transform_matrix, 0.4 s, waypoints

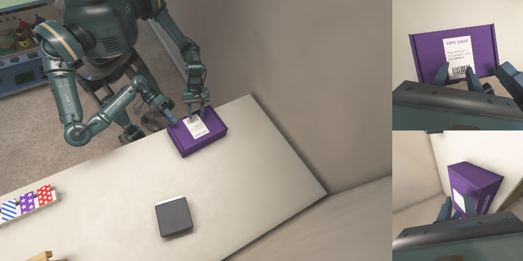R 464 -94 118, 87 -3 -49, -49 2 -87, 27. L 521 -7 118, 31 -30 -90, -69 -72 0, 41. Base. Camera 803 -434 915, -26 40 -88, 79 61 4
right matrix: -0.034 -0.490 0.871 0.464 -0.999 0.023 -0.025 -0.094 -0.008 -0.871 -0.490 0.118; gripper: 0.027
left matrix: 0.653 -0.692 0.306 0.521 -0.626 -0.721 -0.296 -0.007 0.426 0.002 -0.905 0.118; gripper: 0.041
base: 0.000 0.000 0.000

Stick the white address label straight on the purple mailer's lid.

right matrix: -0.066 -0.589 0.805 0.459 -0.998 0.044 -0.049 -0.133 -0.007 -0.807 -0.591 0.144; gripper: 0.057
left matrix: 0.656 -0.692 0.302 0.554 -0.622 -0.722 -0.303 0.029 0.428 0.011 -0.904 0.149; gripper: 0.067
